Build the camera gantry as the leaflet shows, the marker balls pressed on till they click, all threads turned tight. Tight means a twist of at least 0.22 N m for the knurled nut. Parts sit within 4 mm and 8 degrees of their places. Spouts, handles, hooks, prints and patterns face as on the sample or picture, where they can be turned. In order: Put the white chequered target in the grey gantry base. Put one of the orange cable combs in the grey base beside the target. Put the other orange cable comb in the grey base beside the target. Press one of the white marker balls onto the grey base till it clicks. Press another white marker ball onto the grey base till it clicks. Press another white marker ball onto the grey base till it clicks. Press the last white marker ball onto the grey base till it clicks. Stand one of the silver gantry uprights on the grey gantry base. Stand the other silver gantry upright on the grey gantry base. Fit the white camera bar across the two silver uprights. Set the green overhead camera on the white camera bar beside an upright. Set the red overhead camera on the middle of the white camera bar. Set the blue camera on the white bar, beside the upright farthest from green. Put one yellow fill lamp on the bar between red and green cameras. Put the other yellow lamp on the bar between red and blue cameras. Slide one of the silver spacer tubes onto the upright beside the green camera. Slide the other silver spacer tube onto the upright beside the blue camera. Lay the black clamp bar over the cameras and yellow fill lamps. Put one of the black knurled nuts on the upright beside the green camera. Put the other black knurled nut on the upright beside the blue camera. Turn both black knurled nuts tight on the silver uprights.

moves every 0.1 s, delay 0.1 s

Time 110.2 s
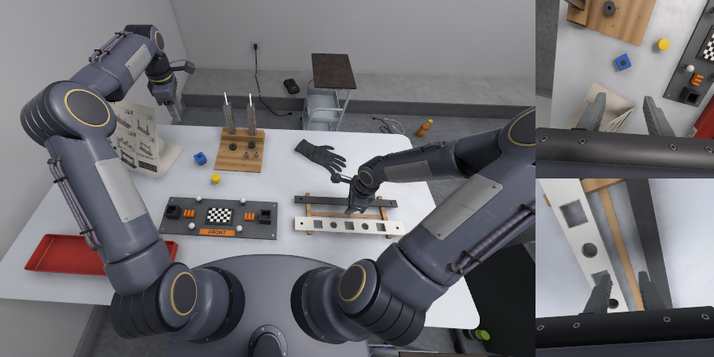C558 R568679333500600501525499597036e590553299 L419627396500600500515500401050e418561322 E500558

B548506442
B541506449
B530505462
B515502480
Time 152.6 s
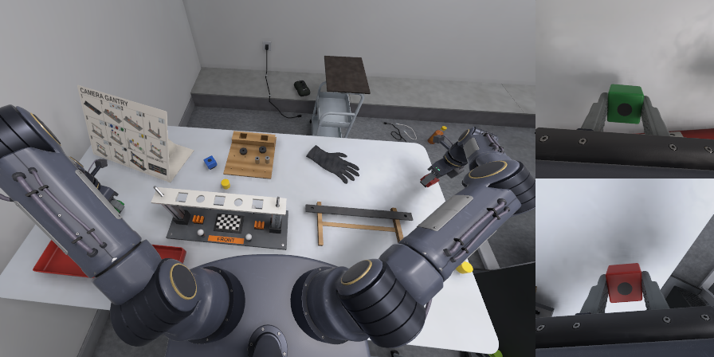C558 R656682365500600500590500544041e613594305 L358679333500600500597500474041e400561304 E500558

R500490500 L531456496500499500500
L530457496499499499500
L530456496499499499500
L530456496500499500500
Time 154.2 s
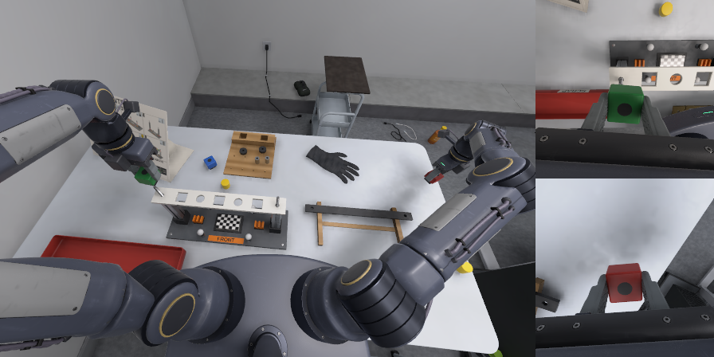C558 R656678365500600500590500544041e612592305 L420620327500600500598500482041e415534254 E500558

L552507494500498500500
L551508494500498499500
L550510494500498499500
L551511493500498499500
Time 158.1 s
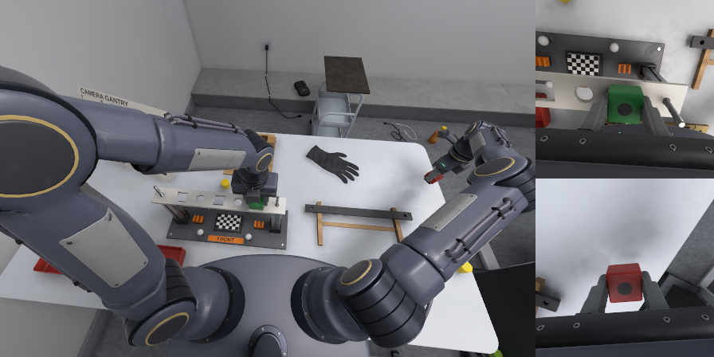C558 R655678365500600500590500544041e612591305 L488643321500600500600500491041e445532281 E500558

hold
hold
hold
hold
R488495497500498500500 L499500500500500500513
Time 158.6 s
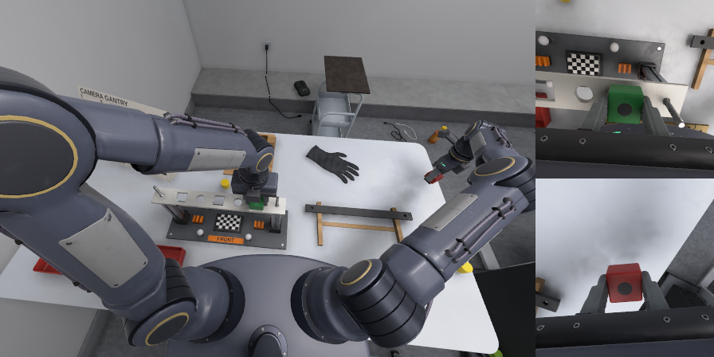C558 R655678365500600500590500544041e612591305 L488643320500600500600500491041e445532280 E500558

R476490494500496500500 L499501500
R463485492500495500500
R456484490500494500500
R451482489500493500500 L499499499
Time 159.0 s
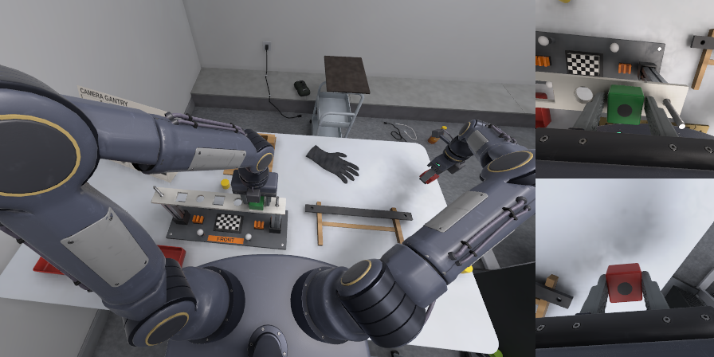C558 R649675363500600500588500547041e610581302 L488643321500600500600500491054e445532281 E500558

R450482489500493500500 L499496499
R449482489500492501500 L499487499
R450482489500492501500 L499478498
R451482489500493500500 L497475498
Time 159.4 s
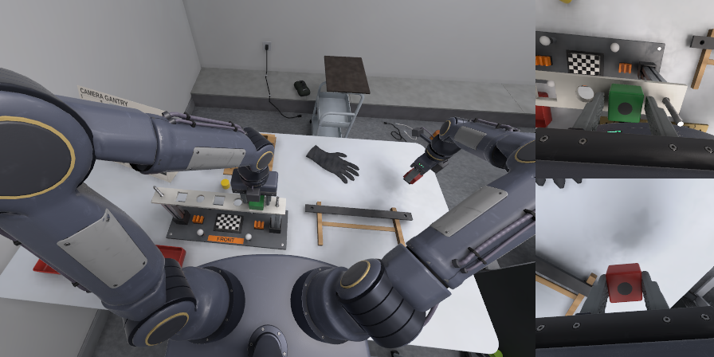C558 R625667358501600500582499557041e603565296 L488641321500600500600500491054e444532279 E500558

R451482489499493500500 L492476499
R450482489499493501500 L480483499
R450483489500493501500 L468492498
R450483489500493500500 L457496497
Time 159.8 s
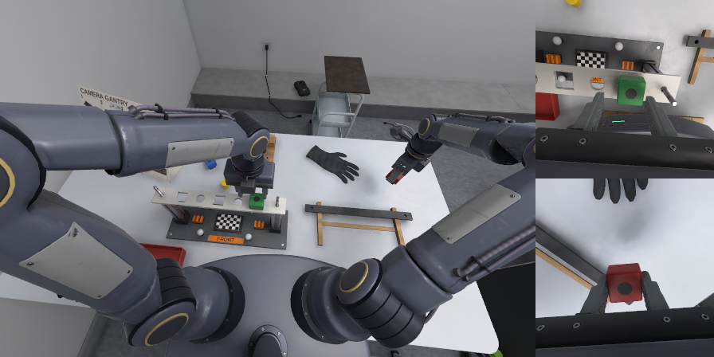C558 R604660354500600500575500566041e595554291 L484632320500600500600500491054e437531274 E500558

R451482490500493500500 L450497496
R450482489500492500500e488487490 L447498496
R450482489500492500500 L448498495500500500500
R451483489500493501500 L449498494
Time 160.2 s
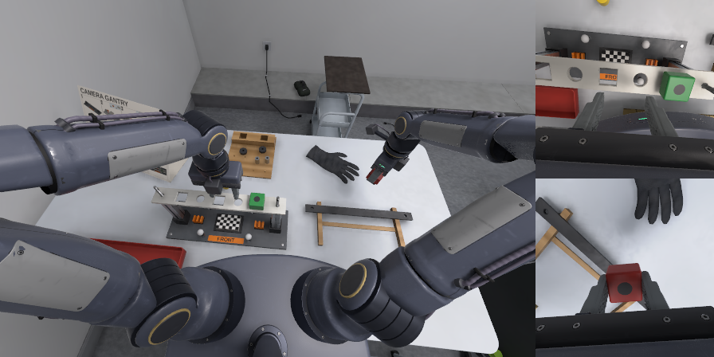C558 R583653349501600500567499574041e589547286 L464630319500600500600500491054e424532265 E500558

R450482489500493501500 L448498493
R450482489499493500500 L448498493
R452483490499493500500 L450498492
R451483490500492500500 L449498492
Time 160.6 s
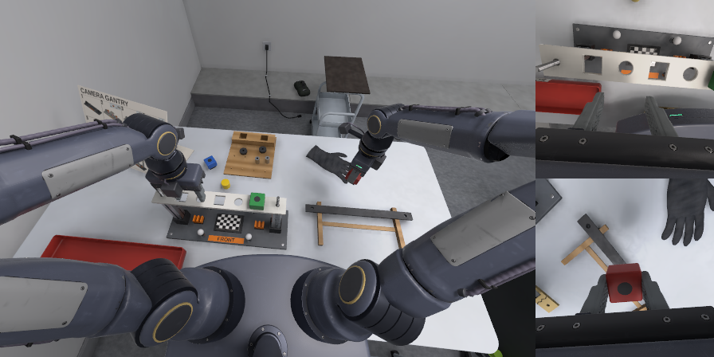C558 R562645345500600500559500581041e584542284 L442630317501600500600499491054e414535253 E500558

R450482489500492501500 L449498490
R451483488500493501500 L450497489
R452483489500493500500 L451497488e493507480
R452483489500493500500 L451498488e495506483
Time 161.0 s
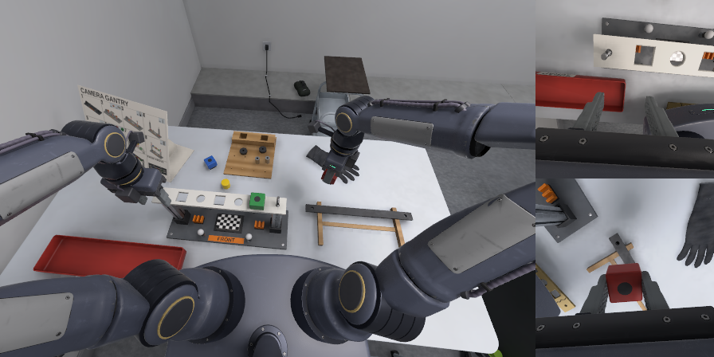C558 R540638340500600500549500587041e579540284 L420629313501600500600499491054e410538242 E500558

R452483490500493501500 L451498488e498504488
R452483490500492501500 L451498488e501502492
R452484489500492500500 L451499488e502500497
R450486489500493500500 L452500489e502499502
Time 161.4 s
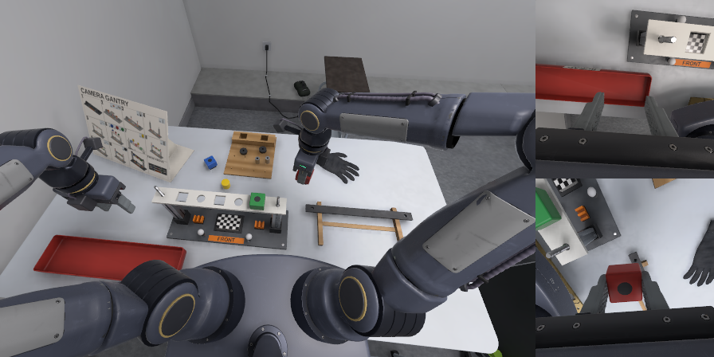C558 R519631336500600500539500592041e573540289 L398629308501600500600499491054e409540236 E500558

R449488489500493500500 L455500489
R450492488500492501500 L466499491
R450495488500492501500 L477499494
R449498488500492500500 L489499497
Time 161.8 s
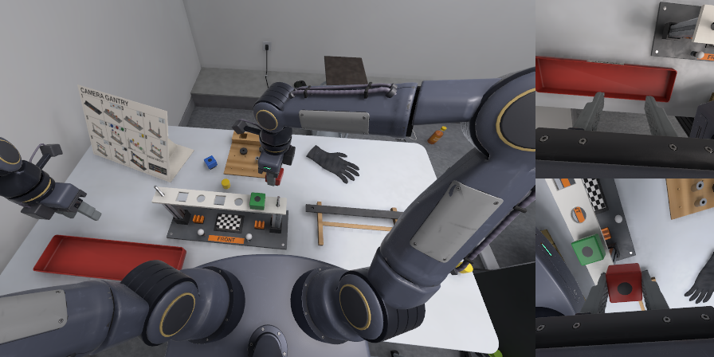C558 R497626331501600500529500596041e563541298 L380629303501600500600499491054e410539238 E500558

R449500489500492500500
R451504489500492501500e463512521
R453508489500493501500e463514519
R459514490500494501500
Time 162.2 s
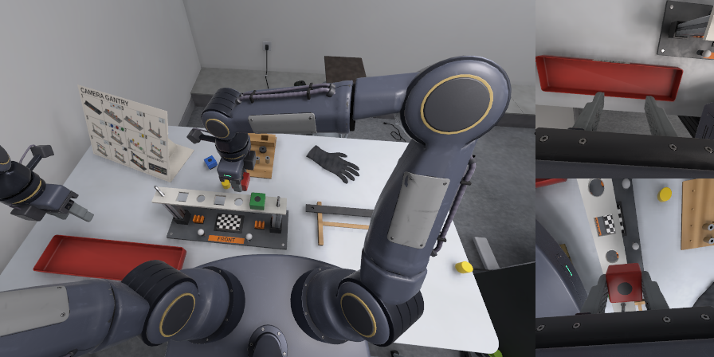C558 R475626326501600500517500599041e547545307 L377629302500600500600500491054e411539239 E500558

R465520491500495501500
R480521495501497501500
R492517497
R499509499500499500500
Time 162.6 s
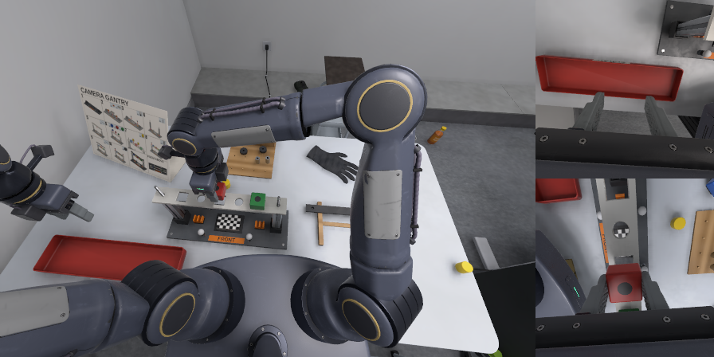C558 R460634323500600500510500600041e534551312 L377629302500600500600500491054e411539239 E500558

L501499499
R501500499
hold
hold
